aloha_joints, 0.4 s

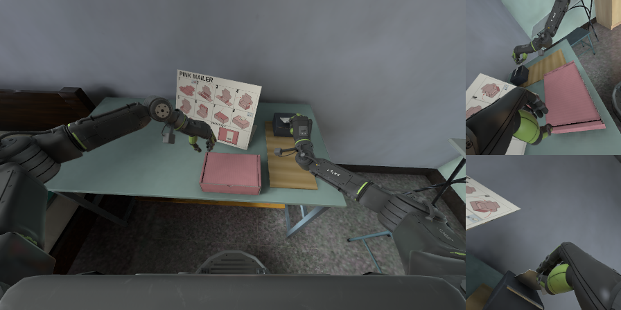R joints 41 39 -66 75 -66 -43 125, 676 -267 924, 86 -5 -51, 51 -1 86, 0, tips 15 40 123, 21 51 126, 4 52 124, -12 46 121, -27 49 109. L joints 74 42 -83 91 96 -54 -33, 503 111 941, 0 1 -100, -26 96 1, 20, tips 15 -29 124, 21 -64 125, 4 -64 125, -12 -65 122, -28 -67 109. Torso joints 473. Base. Head 0 53. Camera 99 0 1433, 60 0 -80, 0 -100 0
[1.288, 0.742, -1.453, 1.594, 1.682, -0.942, -0.573, 0.21, 0.015, -0.029, 0.124, 0.021, -0.064, 0.125, 0.004, -0.064, 0.125, -0.012, -0.065, 0.122, -0.028, -0.067, 0.109, 0.708, 0.686, -1.149, 1.306, -1.143, -0.755, 2.187, 0.00, 0.015, 0.040, 0.123, 0.021, 0.051, 0.126, 0.004, 0.052, 0.124, -0.012, 0.046, 0.121, -0.027, 0.049, 0.109, 0.473, 0.000, 0.000, 0.000, 0.001, 0.918]

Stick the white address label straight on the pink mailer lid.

[1.288, 0.741, -1.453, 1.594, 1.682, -0.942, -0.573, 0.21, 0.015, -0.029, 0.124, 0.021, -0.065, 0.125, 0.004, -0.064, 0.125, -0.012, -0.065, 0.122, -0.028, -0.067, 0.109, 0.731, 0.746, -1.128, 1.436, -1.014, -0.756, 2.053, 0.00, 0.016, 0.049, 0.120, 0.020, 0.045, 0.123, 0.004, 0.050, 0.123, -0.012, 0.046, 0.121, -0.027, 0.049, 0.109, 0.473, 0.000, 0.000, 0.000, 0.002, 0.918]
